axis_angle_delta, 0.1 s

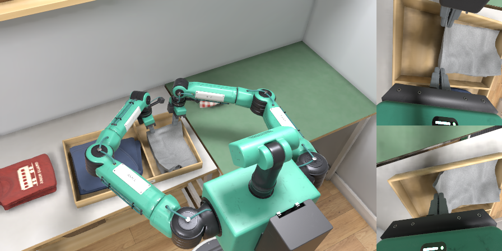R 672 18 883, -8 19 -98, -99 8 9, 2. L 678 135 879, -12 -17 -98, -99 9 10, 3. Base. Camera -326 474 2166, 57 -30 -76, -44 -90 3

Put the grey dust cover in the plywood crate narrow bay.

right position: 1.9 -0.2 -1.6; rotation: 0.01 1.00 0.05 0.8; gripper: 0.3
left position: 1.8 -0.2 -1.6; rotation: -0.05 0.82 0.57 0.9; gripper: 0.3
base: 0.0 0.0 0.0
